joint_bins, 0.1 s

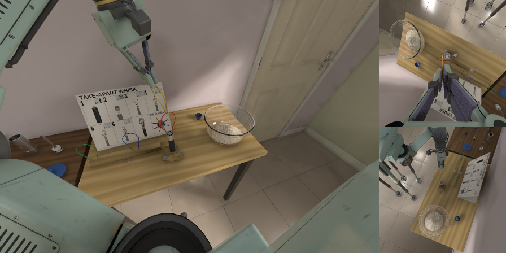R joints -48 116 43 96 51 113 91, 577 -94 404, 7 -23 -97, -28 93 -24, 2. Torso joints 610. Base. Camera 230 -37 544, 65 -33 -69, -45 -89 0

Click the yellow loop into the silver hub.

133 130 135 129 129 128 126 0 128 128 128 128
